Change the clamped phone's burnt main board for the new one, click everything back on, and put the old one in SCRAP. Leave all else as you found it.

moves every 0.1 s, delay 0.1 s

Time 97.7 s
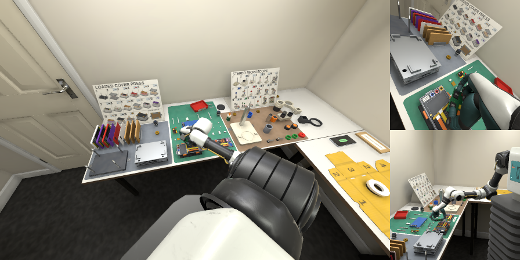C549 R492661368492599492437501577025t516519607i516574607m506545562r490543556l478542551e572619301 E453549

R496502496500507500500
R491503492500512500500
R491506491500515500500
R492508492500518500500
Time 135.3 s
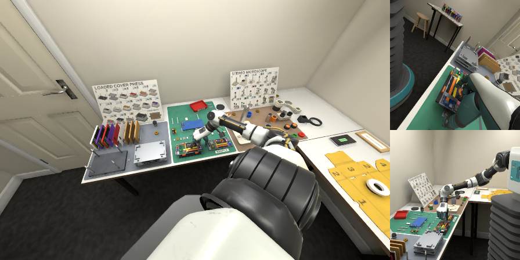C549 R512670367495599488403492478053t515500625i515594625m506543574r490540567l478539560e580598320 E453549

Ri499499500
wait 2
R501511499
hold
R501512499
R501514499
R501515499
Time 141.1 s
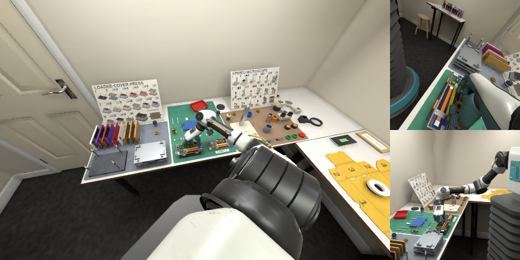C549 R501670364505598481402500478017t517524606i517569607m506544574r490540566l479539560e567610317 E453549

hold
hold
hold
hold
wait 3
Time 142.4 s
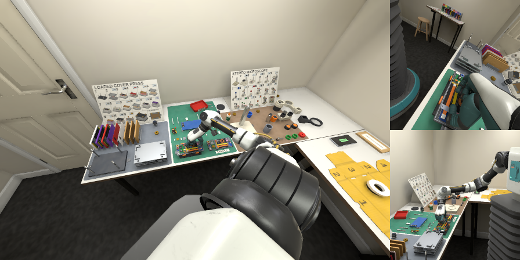C549 R507671362501598479402496479017t517524606i517569607m506544574r490540566l479539560e574605317 E453549

R512505497
R502505498
R497503499
R495501499
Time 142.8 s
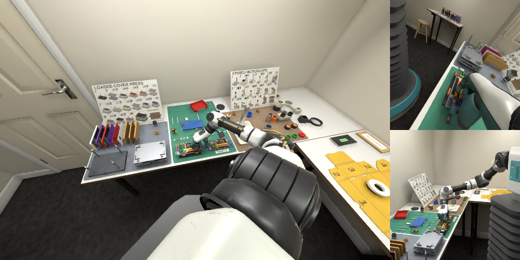C549 R513673362498598478402493479017t517524606i517569607m506544574r490540566l479539560e578601318 E453549

R495500498
R495499498
R495498498
R494498498
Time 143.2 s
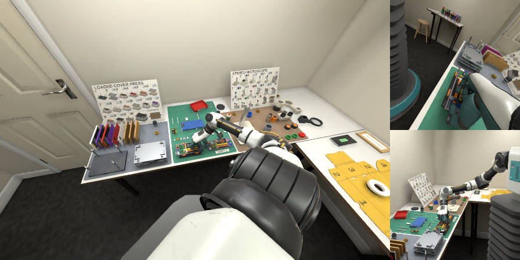C549 R511673361498598478402493479017t517524606i517569607m506544574r490540566l479539560e577603317 E453549

R494498498
R494498498
R496498499
R497499499
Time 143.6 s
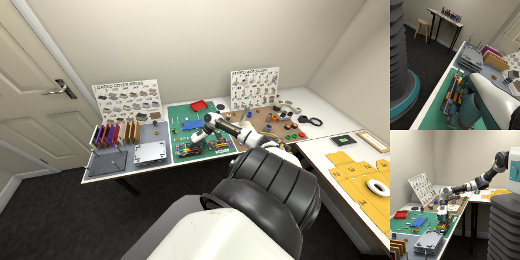C549 R509673361498598478402493479017t517524606i517569607m506544574r490540566l479539560e576604317 E453549

hold
hold
hold
R501495500
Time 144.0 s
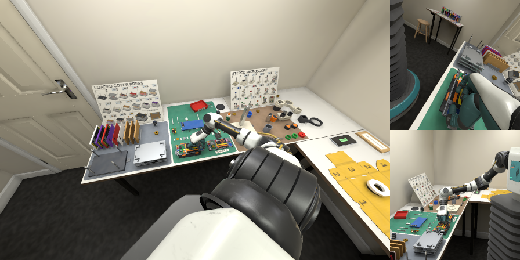C549 R509673361498598478402494479018t517524607i517569607m506544574r490540566l479539560e575604317 E453549

R501492500t499501499
R493492499501500498500
R483494498501499496500
R480496498501499496500
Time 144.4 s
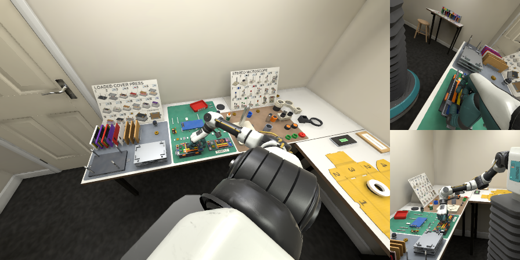C549 R508671361499598479402494479017t517524606i517569607m506544574r490540566l479539560e576603317 E453549

R482497499501499496500t501500500
R488499499
R492499499500500498500
hold
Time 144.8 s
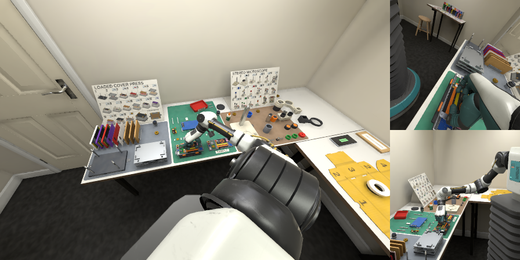C549 R502671361504598480402499478017t517524606i517569607m506544574r490540566l479539560e570609316 E453549

R498498499
hold
hold
hold
R499494500501503500500t498492501i499508500
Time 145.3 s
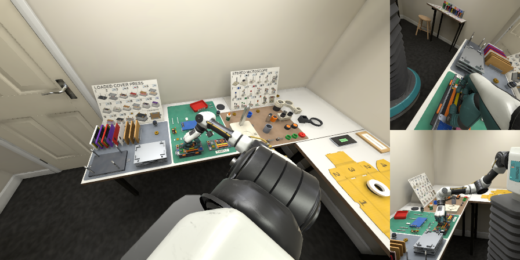C549 R501671360505598479402500478017t517524606i517569607m506544574r490540566l479539560e568610316 E453549

R497489500501507500500
R495490500501515499500t499494500
R492495499501523499500t500498500
R490498499501528499500
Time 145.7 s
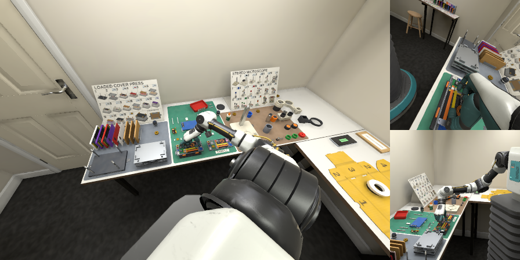C549 R500668361503598480400501492028t516517607i516577607m506544574r490540566l479539560e572608315 E453549

R489498499502531499500
R488499499502532499500
R488499499502532499500
R488499500502532499500
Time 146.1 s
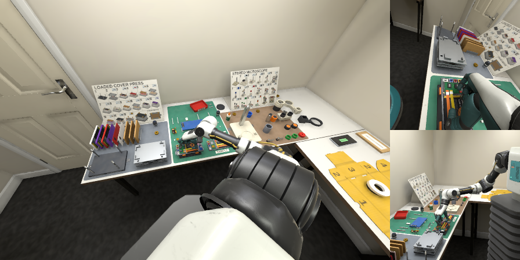C549 R495668361496598482406503534029t516516607i516577607m506544574r490540566l479539560e578609309 E453549

R488499500502532499500
R487499500502533499500
R487499500502533499500
R487498500502533499500
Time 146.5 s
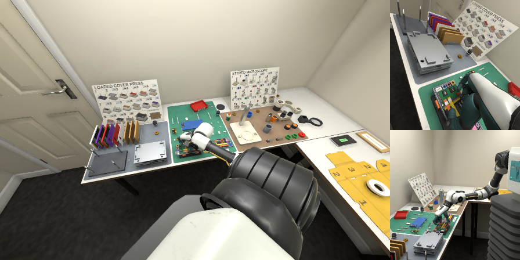C549 R490668361490599488430502571029t516516607i516577607m506544574r490540566l479539560e573619297 E453549

R488499500502532498500
R489500500501530498500
R490501500501526498500
R492504500501520498500
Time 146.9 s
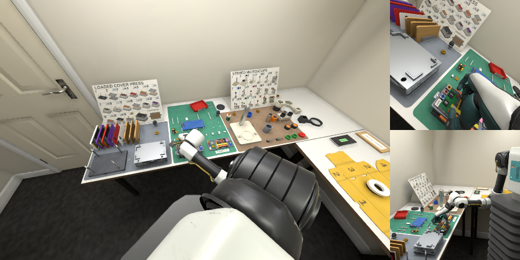C549 R486668362488599494466501594029t516516607i516577607m506544574r490540566l479539560e556630284 E453549

R495508499501513499500
R497508499
R499507499
hold
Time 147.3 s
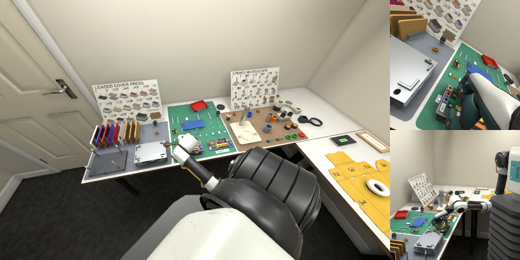C549 R485671362488599497481501598029t516516607i516577607m506544574r490540566l479539560e547633278 E453549

hold
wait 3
R499501500500501500500
R499503500
R499504500500501500500
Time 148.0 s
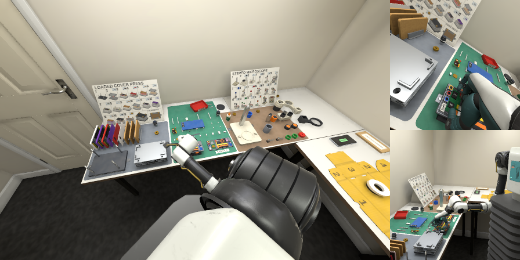C549 R485672362488599497481501598029t516516607i516577607m506544574r490540566l479539560e546634278 E453549

R499504499
R499503499500501499500
R499502499
hold
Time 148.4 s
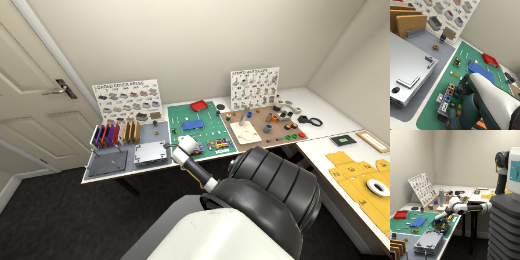C549 R484674362488599497482501598029t516516607i516577607m506544574r490540566l479539560e545634277 E453549

hold
hold
Rt501505500i500495501
hold
hold
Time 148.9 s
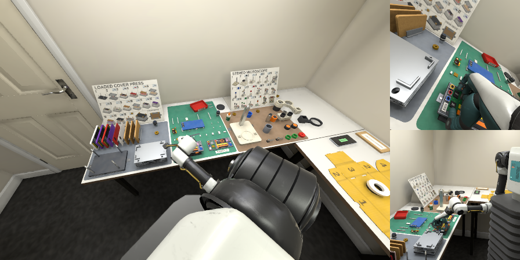C549 R484674362488599497483501598025t516519607i516575607m506544574r490540566l479539560e545634277 E453549

Rt500499500i500499500
Rt500501499i500497499m500500499r500500499l500500499
Rt500504498i501495498m500500497r500500497l500500497
Rt500506498i501493498l501500497
Rt500506499m500500497r500500497
Rm500500497r500500497l501501498
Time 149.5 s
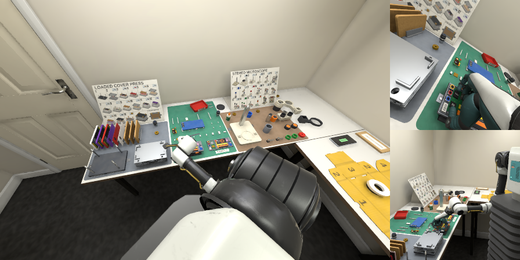C549 R484674362488599497483500598025t516519606i516574607m506544571r490540564l479539557e545634277 E453549

Rm500500497r500500497l501500498
Rm500500497r500500497l500500498
Rm500500497r500500497l500500498
hold
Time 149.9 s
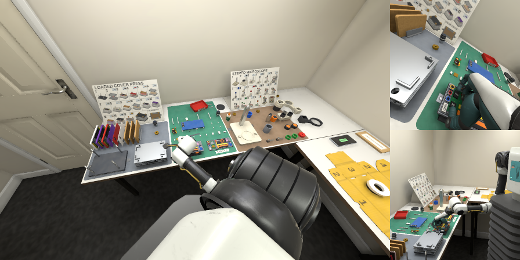C549 R484674362488599497483501598025t516519607i516574607m506544567r490540560l479540554e545634277 E453549

Rm500500497r500501498l500501498
hold
hold
R500500499500499500500m500501498r500501499l500501499
hold
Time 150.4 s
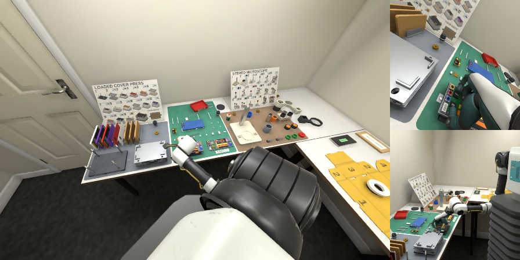C549 R484674362488599497483501598025t516519607i516574607m506544564r490541558l479541552e545634277 E453549

R501501499500499500500
Rr499501499
hold
R501501499500499500500
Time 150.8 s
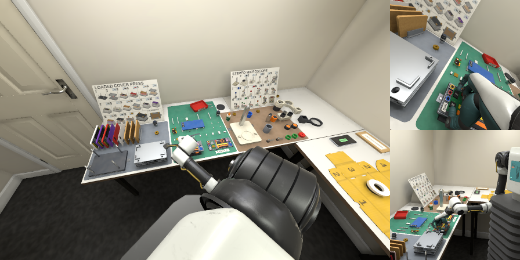C549 R485674362488599497482500598025t517519607i516574607m506545563r490542557l478542551e546634277 E453549

hold
hold
R502501499499499499500
hold
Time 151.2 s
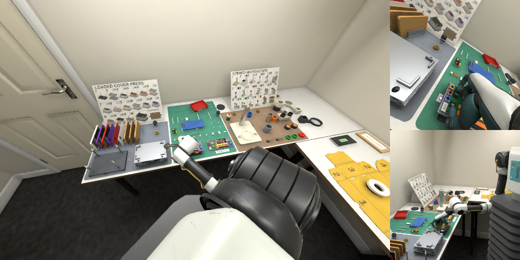C549 R485674362488599497481500598025t517519607i516574607m506545563r490542556l478542551e546634278 E453549

R502501499500499499500
R502501499500499500500
R502501499500499500500
hold
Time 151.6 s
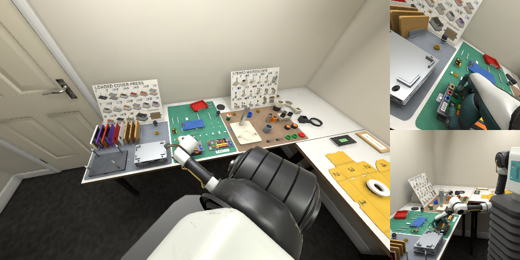C549 R485674362488599497479501598025t518519607i517574607m506545563r490542556l478542551e547633278 E453549

R502501499500499499500
R503501499
R503501499500499499500
hold
